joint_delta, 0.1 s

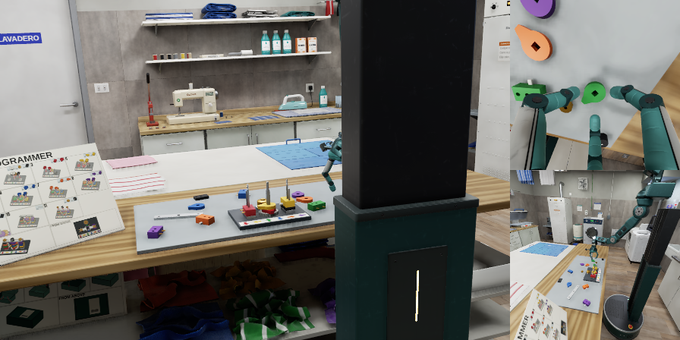R joints 27 29 55 37 -99 70, 494 -134 59, 0 0 -100, -9 -100 0, 54, tips 0 -36 152, 31 18 153, -31 18 153. Torso joints 835. Base. Camera -853 415 473, 96 -18 -23, -20 -98 -5

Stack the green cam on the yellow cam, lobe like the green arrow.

R501508444497540474501t500500501i500500500m500500500 B500500500
